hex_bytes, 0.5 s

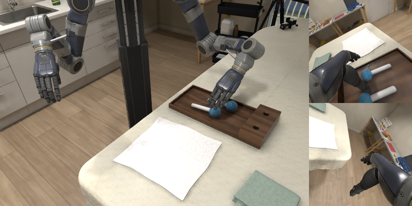R -379 476 747, 0 100 0, 25 0 -97, 96, tips 15 -12 123, 21 106 124, 4 106 125, -13 107 122, -28 104 102. L 237 604 837, -20 97 17, 65 0 76, 96, tips 15 12 123, 21 -106 124, 4 -106 125, -13 -107 122, -28 -104 102. Base. Camera 717, -3 60 80, 100 5 0

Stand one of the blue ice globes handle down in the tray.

8008008008008008000008008008008008008008008008008008008008008008007E580387E80080080049B8027128117FF8EC8128008DF8008018E380180C8A984E800800800
